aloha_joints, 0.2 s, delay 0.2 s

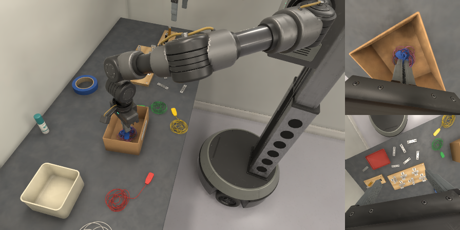R joints 128 -18 -125 76 -50 46 -171, 511 89 331, 0 0 -100, 0 100 0, 110. L joints 90 51 -123 70 -58 11 -5, 537 526 58, 0 -1 -100, 89 -45 1, 4. Torso joints 838. Camera 212 991 790, 20 -62 -76, -93 -37 6
[1.574, 0.895, -2.155, 1.226, -1.011, 0.195, -0.084, 0.03, 2.234, -0.320, -2.179, 1.322, -0.879, 0.799, -2.980, 1.00, 0.838]

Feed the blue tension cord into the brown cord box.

[1.546, 0.877, -2.155, 1.201, -0.997, 0.189, -0.084, 0.40, 2.234, -0.320, -2.179, 1.322, -0.879, 0.799, -2.981, 1.00, 0.838]
